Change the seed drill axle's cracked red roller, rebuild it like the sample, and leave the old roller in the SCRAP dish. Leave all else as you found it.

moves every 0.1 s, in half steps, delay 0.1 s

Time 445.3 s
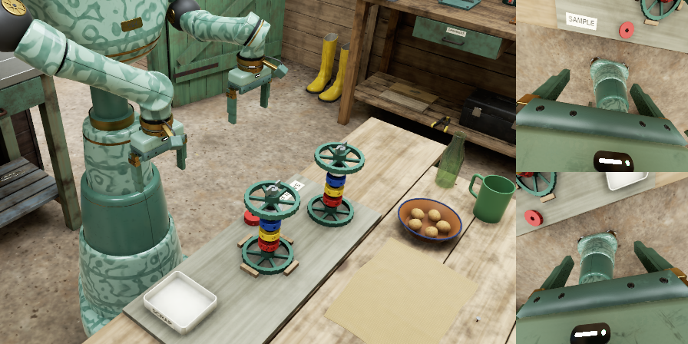C536 R456676478500600500433500426110e399582456 L503666536500600499434500425110e457622592

hold
Le509500506
Le523502516
Le528502521
R500498502
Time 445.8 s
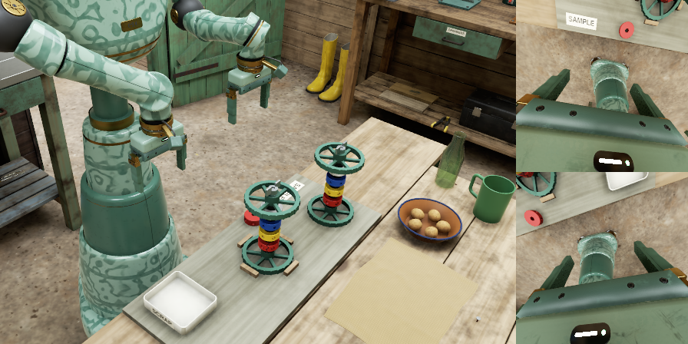C536 R456677478500600500433501426110e399582457 L503667536500600500434500425110e459622593

L500498500
hold
hold
hold
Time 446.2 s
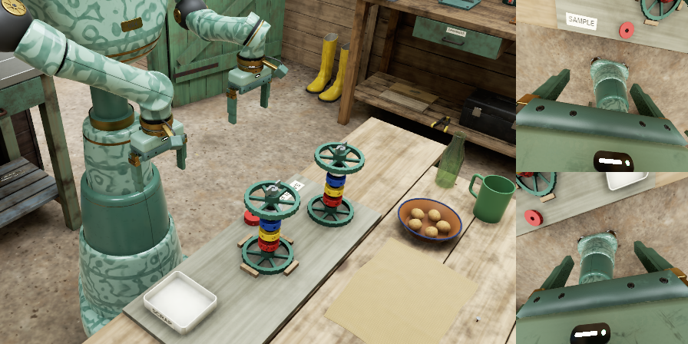C536 R456676478500600500433501426110e399582456 L503666536500600499434500425110e461622595

hold
B502503501
B508509502
B515517504
B519523505
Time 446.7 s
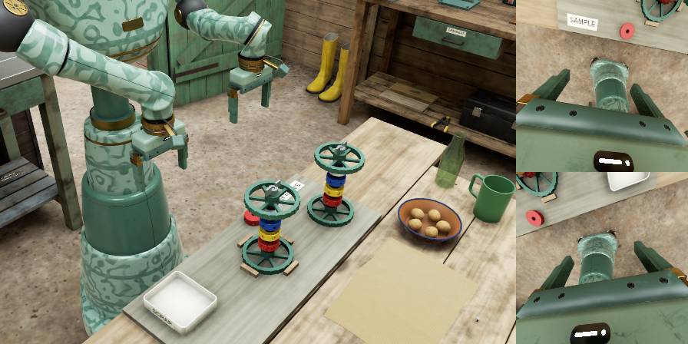C536 R459676478501600500433501425110e405582457 L505666537501600499434500425110e466622596

B522526506
B522526506
B519523506
B514517504
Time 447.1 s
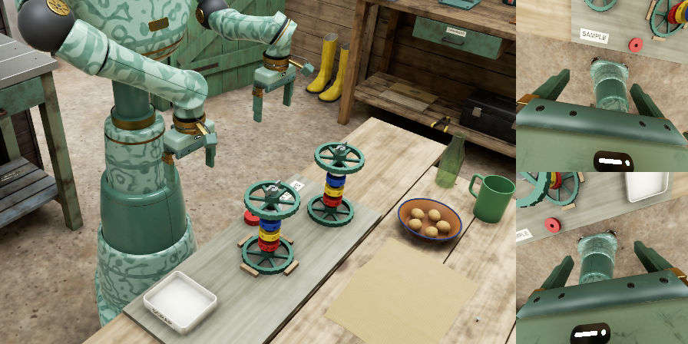C536 R475676481500600500435500424110e418582459 L521667541500600499435500424110e477622598

B508509502
hold
hold
hold
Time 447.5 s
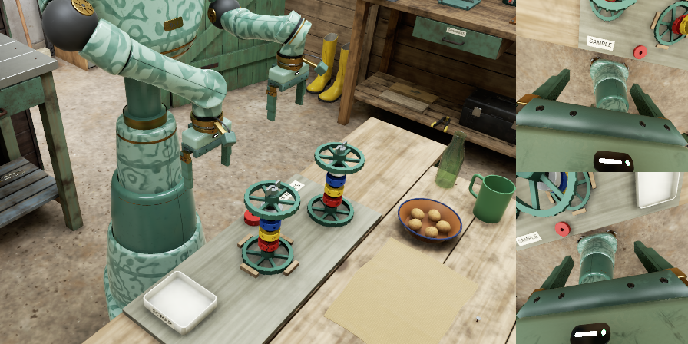C536 R482676483500600500435500424110e425582460 L527667542500600499436499423110e483622600

hold
hold
R479500510508512508460 L498496489493502496460
R449498517517526516460 L492488473486506489500
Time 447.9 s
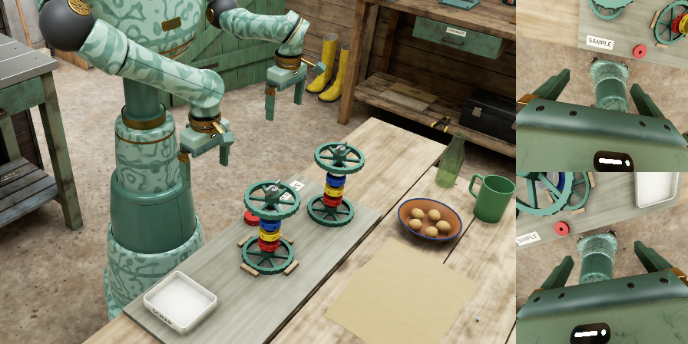C536 R481676483500600500435500424110e424582460 L526666542500600499436500423110e483622600

R423492529527542527460 L486480454474512480500
R410482541535554535460 L480472436463516473500
R412470549538556538466 L477468425458518470500
R422458552540556540500 L476464420454520469500
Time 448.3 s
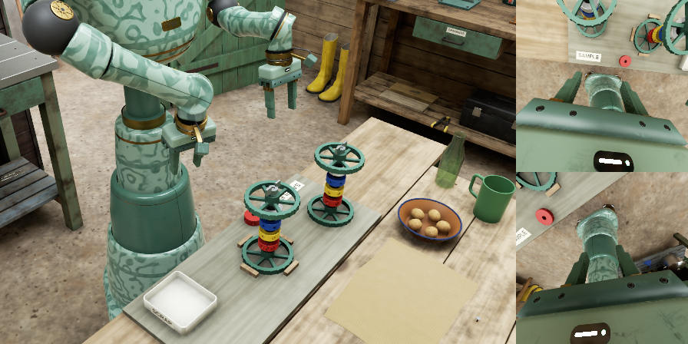C536 R466675489485596521416498446035e417583457 L524662532514597481429496429070e483623606

R434446552542556541500 L476462418452520468500
R445434551542556541500 L474460418452520466500
R456422545544556541500 L474460420452520466500
R468412540546554542500 L473458422452520466500
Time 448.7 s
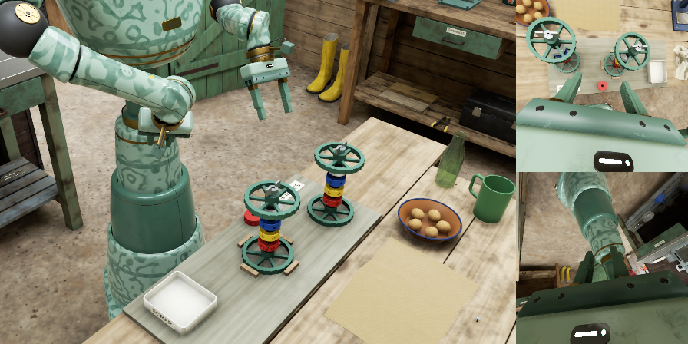C536 R451663499475578557403481483031e404583454 L519654514531579447418493443070e484623613

R484402533548552542500 L473458424452520468500
R497396522548552542500 L473462432457518471500
R508390510548552540500 L479470450468514478500
R517386498548552540500 L485480470479508485500
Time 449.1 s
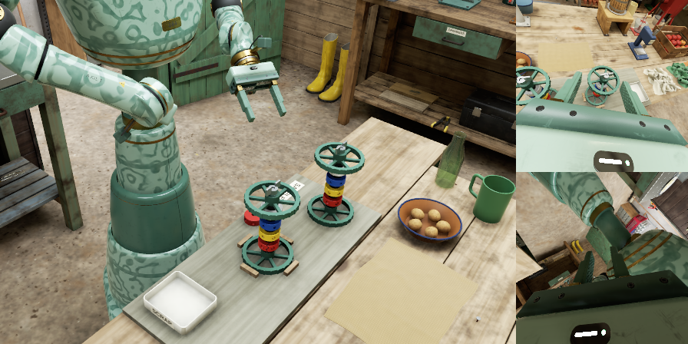C536 R447642506485546588413452510031e392582452 L513646498537548420410497457070e484623613

R528384486548550542500 L493490486490504491500
R539384474550548542500
R550388460550548542500
R559394450550548542500
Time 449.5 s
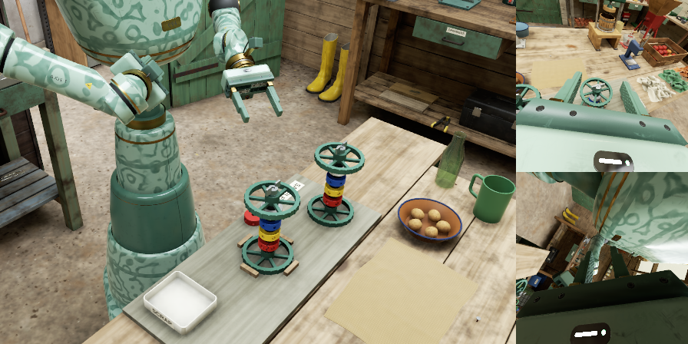C536 R454614502515508599442420515031e379578451 L511643494537538415408500461070e483623612

R568404440549548544500 L500498500
R576414432549546546500
R581428425550546549500
R586442422550544549500e497482493
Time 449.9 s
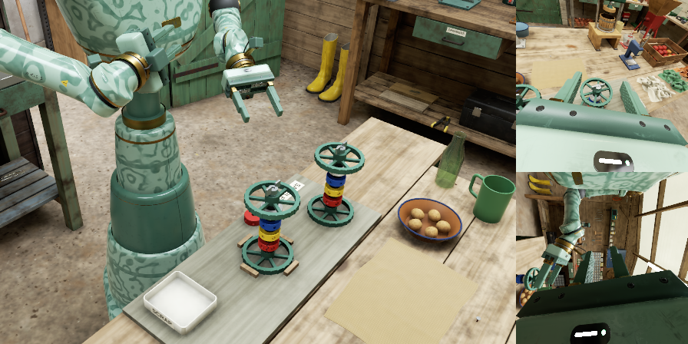C536 R469594489549486586477403497031e375575451 L511643494537538415408500461070e483623612

R589456418550542549500
R590470416550542551500
R589482418550542551500
R587492418550542549500
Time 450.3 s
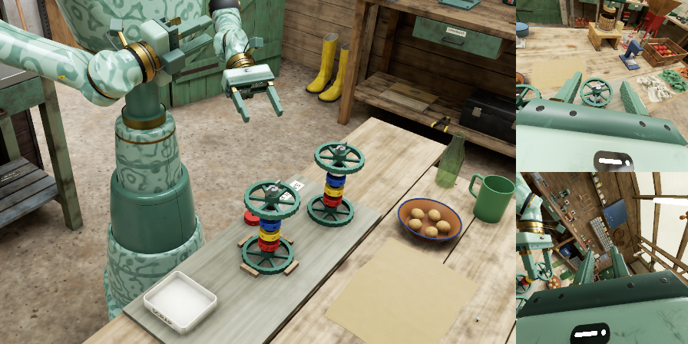C536 R486585474575482563505406468031e377573450 L511643494537538415408500461070e483623612

R583502419551542547500
R578510420553542545500
R572518422553544543500
R566524427553546543500
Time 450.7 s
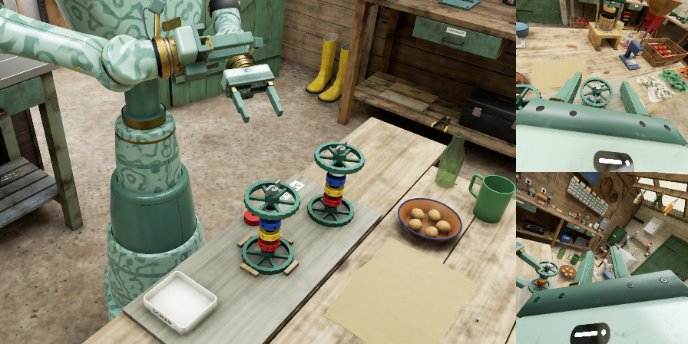C536 R505585456594495533521431431031e383570448 L511643494537538415408500460070e483623612

R559526432554546541500
R552528436552548539500
R544532443553550537500
R536532451551552535500
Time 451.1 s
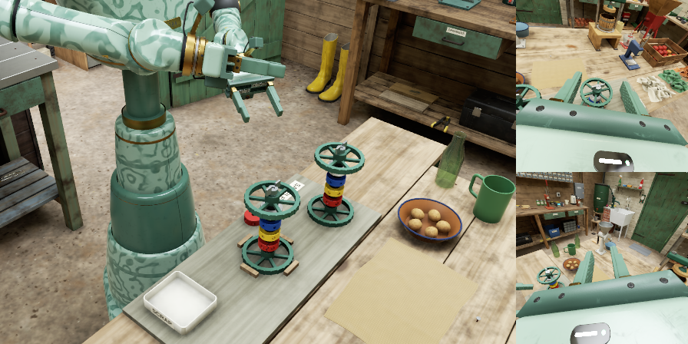C536 R518591442598518503508471405031e394566446 L511643494537538415408500460070e483623612

R528530459549556534500
R522528468548558532500
R515524479547560529500
R509522490545562529500
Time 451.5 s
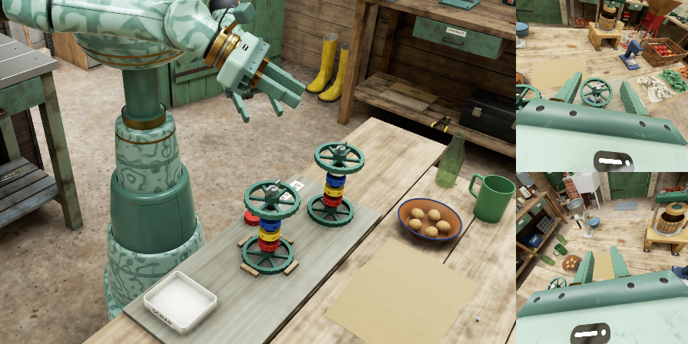C536 R525598433586546478472507404031e406565447 L511643494537538415408500460070e483623612

R501518502543564527500
R496514518541564526500
R491508537539564528500
R489506555539566528500
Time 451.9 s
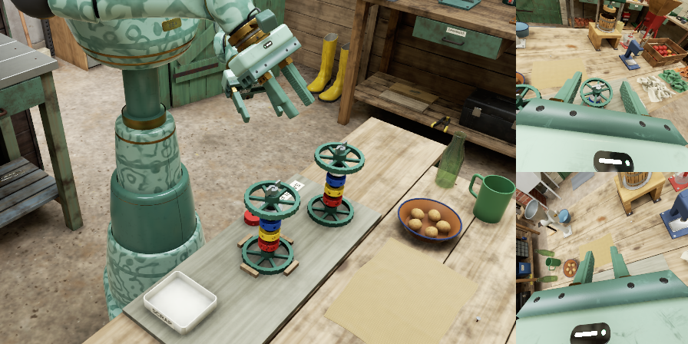C536 R526602433559572464429526434031e421564451 L511643494537538415408500460070e483623612

R488506577539564528500e580468535
R485508599542560530500
R484508622548554532500
R484510636550546532500
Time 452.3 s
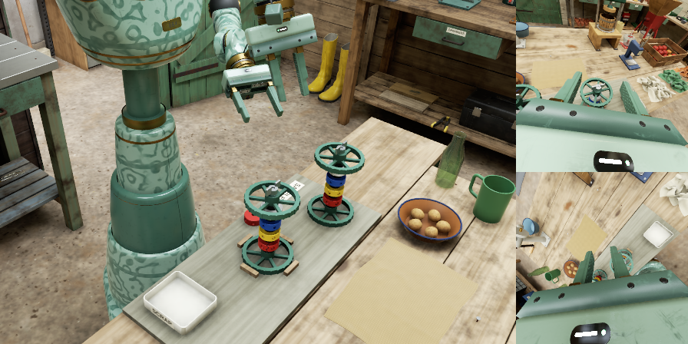C536 R523605449525592470404520483031e437558458 L511643494537538415408500460070e483624612

R489508615541532526500
R493506581531520518500
R496502542519510508500 L498500500
R497500514
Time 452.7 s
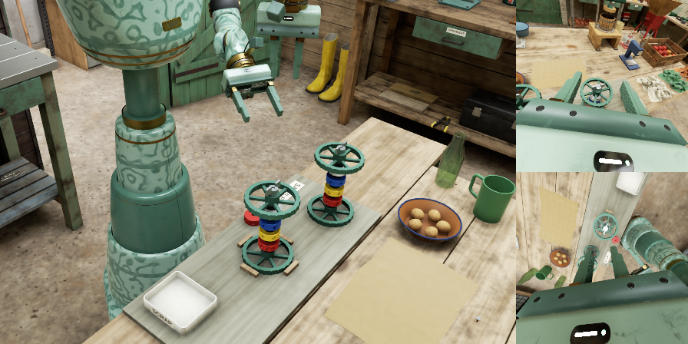C536 R520607473501600497401502512031e448556466 L511643494537538415408500460070e483624612

hold
hold
hold
R500504500 L500504502
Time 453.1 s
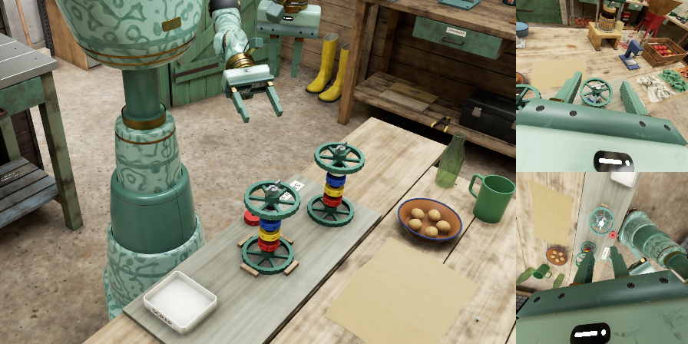C536 R520607475500600500401500513031e448556467 L511643493537538415408500461070e483624612

R500514500e500508500 L500514500e492514500
R500524500e500518498 L500524500e486528499
R498532500e500528498 L500532502e484538498
R500538500e500534498 L500538500e484542498
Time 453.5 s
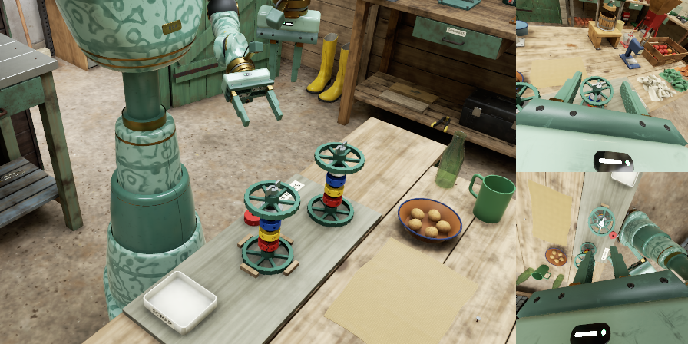C536 R520610475500600500401500513031e448558467 L511646494537538415408500461070e481627612

R500546500e500540498 L498546500e482544498
R500552500e500542498 L500552500e484544498
R498548500e500542498 L500548500e486542499
R500538502e500538498 L500538502e492540500
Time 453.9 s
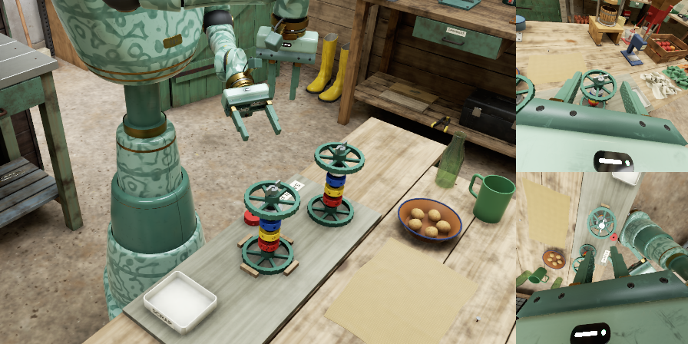C536 R520622475500600500401500513031e448569466 L511658494537538415408500461070e477638611

R500536502e500536498 L500536502e494540501
R500540502e500536498 L500540502e492540498
R498538500e501536496 L498540500e492540498
R498538500e501536496 L498540500e494540499
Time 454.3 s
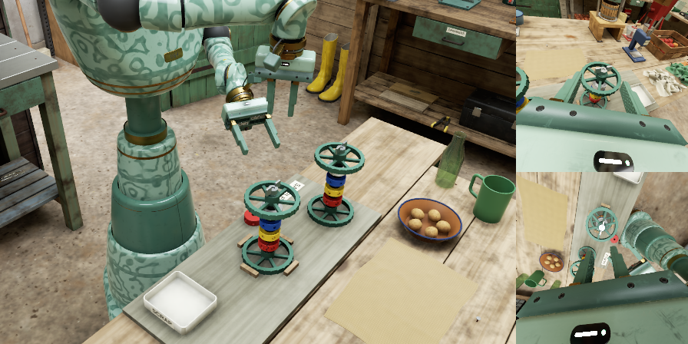C536 R520630475500600500401500513031e448575466 L511666494537538415408500460070e476645611

R500538500e502536499 L500538500e494540499
R500536500e502536499 L500536500e494540499
R500538502e501538496 L500538502e494540499
R500540502e501538496 L500538502500500502500e494540499
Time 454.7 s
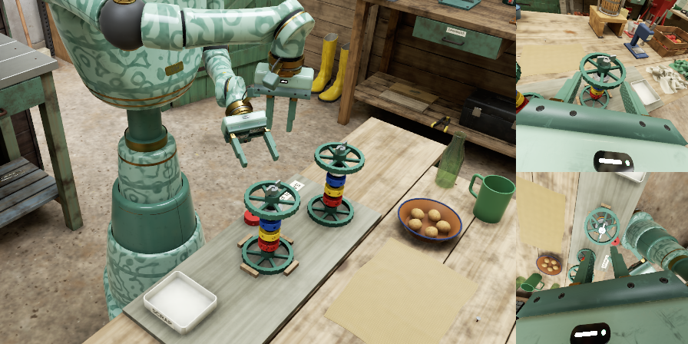C536 R520638475500600500401500513031e448583465 L511675493537538415408500460070e474654611

R500540500e503538497 L500540500e494540499
R498538500e501536494 L500538500e494540499
R498536500e501536494 L500538500e494540499
R500536500e503536495 L498538500e494540499
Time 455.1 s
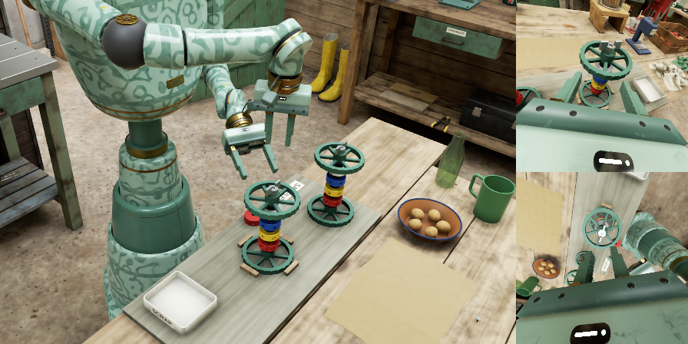C536 R520649475500600500401500513031e449594463 L511685494536538415408499460070e473665611

R500540500e503536495 L498540501e494540499
R500540500e501536494 L500538502e494540499
R500536500e501534494 L500536500e494540499
R498538501e502534492 L500538500e494540499
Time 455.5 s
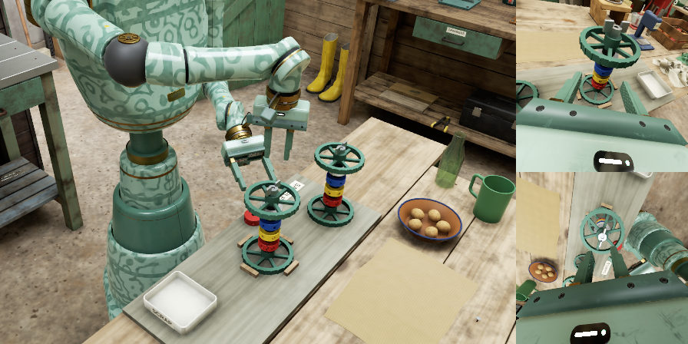C536 R520656475500600500401500513031e449600462 L511692494536538415408499460070e472672611

R498538501e502534492 L500538500e492540498
R500534500e504532493 L498534500e492540498
R500526500e504528493 L500526500e494540499
R498518501e502518492 L500518502e492530498
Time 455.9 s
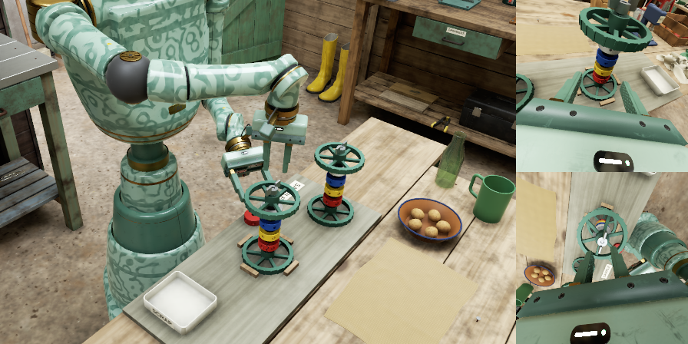C536 R520665475500600500401500513031e449607460 L511701493536538415408499460070e470681610

Re501504496 Le492514498
hold
hold
hold
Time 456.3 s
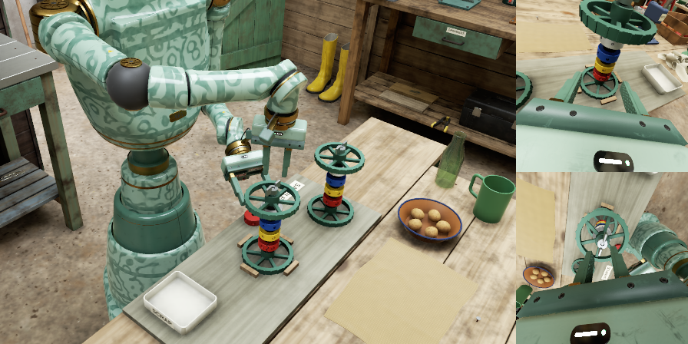C536 R520667475500600500401500513031e449609459 L511703494537538415408499460070e469685610

L500502500
hold
R500506500 L502502492
R500516500 L507506481
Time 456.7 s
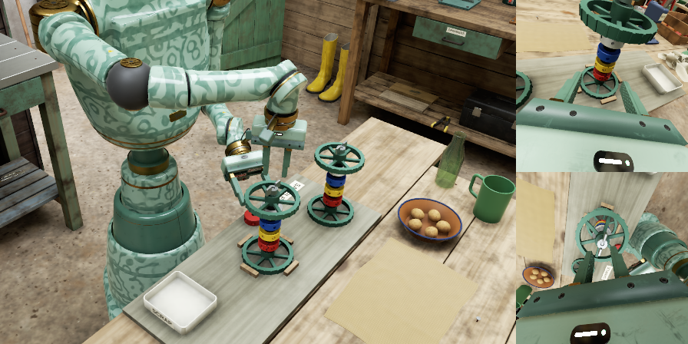C536 R520667475500600500401500513031e449610459 L511703493536538415408499460070e469685609

R498530501 L513514462
R498542500 L519522439500500498500e530496443
R498542500 L521524427e547492433
R500532500 L524526425e549488431
